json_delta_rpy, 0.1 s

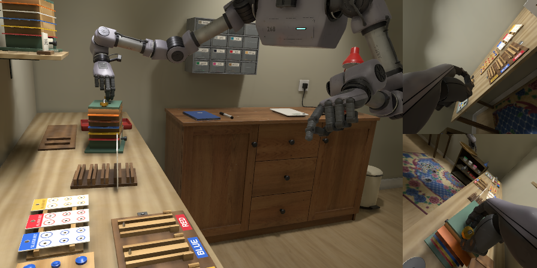R 496 -535 196, 0 0 -100, 31 95 0, 34, tips 15 22 124, 23 71 125, 5 71 125, -12 42 61, -27 39 55. L 472 387 220, 43 30 -85, -90 25 -36, 0, tips 32 -78 94, 26 -110 121, 5 -40 64, -11 -38 59, -27 -36 54. Base. Camera 1122 654 396, -68 -69 -26, -72 69 5

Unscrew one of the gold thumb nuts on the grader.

{"right": {"little": {"little_x": 0.2, "little_y": -0.5, "little_z": 2.0}}}
